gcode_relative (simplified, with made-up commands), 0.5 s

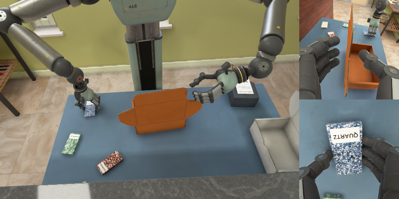R 315 -351 18, -1 2 -100, 6 100 2, 50, tips 0 -37 145, 23 30 146, 0 30 147, -23 30 147. L 534 126 284, -3 -95 -31, -100 1 7, 34, tips 0 27 145, 23 -25 147, 0 -25 146, -23 -25 147. Base. Camera 1023 -93 858, -64 5 -77, 15 99 -6

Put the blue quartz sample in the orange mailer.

T1 G91 G1 X0.9 Y0.7 Z56.0 A0.0 B0.0 C0.0 S33.7
T1 M100 (thumb) 0.0 1.5 -0.5
T1 M100 (index) 0.0 -2.7 -1.0
T1 M100 (middle) 0.0 -3.8 -0.9
T1 M100 (ring) 0.0 -3.7 -0.9
T2 G91 G1 X0.1 Y-0.3 Z0.0 A0.0 B0.0 C0.0 S34.2
